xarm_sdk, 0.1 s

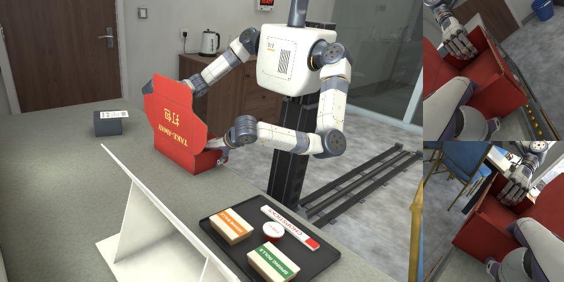R 554 -137 824, 1 21 -98, -4 98 21, 3, tips 16 43 120, 21 60 124, 5 62 123, -12 63 122, -27 67 109. L 531 119 815, 2 -10 -99, -7 99 -10, 3, tips 16 -44 122, 21 -61 124, 4 -62 124, -12 -63 121, -27 -69 109. Base. Camera 1162 823 1366, -58 -69 -44, -78 62 6
right.set_servo_cartesian([554.3, -136.8, 823.6, 168.0, 1.2, -178.1])
right.set_gripper_position(27)
right.move_thumb(16.2, 43.0, 119.7)
right.move_index(20.8, 60.3, 123.9)
right.move_middle(4.6, 61.8, 123.4)
right.move_ring(-12.2, 62.6, 121.6)
right.move_little(-27.3, 67.1, 109.0)
left.set_servo_cartesian([531.3, 118.8, 815.4, -174.0, 0.9, -175.8])
left.set_gripper_position(26)
left.move_thumb(15.6, -43.7, 122.2)
left.move_index(21.3, -61.1, 124.5)
left.move_middle(3.7, -62.2, 123.8)
left.move_ring(-12.5, -62.7, 121.4)
left.move_little(-27.0, -69.2, 108.9)
base.move(0.0, 0.0, 0.0)

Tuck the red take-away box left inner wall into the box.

right.set_servo_cartesian([555.6, -137.1, 807.6, 167.9, 0.0, -179.0])
right.set_gripper_position(0)
right.move_thumb(19.9, 68.7, 105.9)
right.move_index(19.7, 42.4, 117.4)
right.move_middle(4.7, 56.0, 121.3)
right.move_ring(-11.9, 58.4, 120.4)
right.move_little(-27.1, 64.7, 109.0)
left.set_servo_cartesian([533.5, 118.4, 804.8, -174.7, 0.1, -175.3])
left.set_gripper_position(3)
left.move_thumb(17.4, -58.7, 114.7)
left.move_index(20.7, -52.7, 121.4)
left.move_middle(4.2, -58.2, 122.3)
left.move_ring(-12.3, -60.8, 120.8)
left.move_little(-26.9, -67.9, 108.9)
base.move(-0.1, 0.0, 0.0)
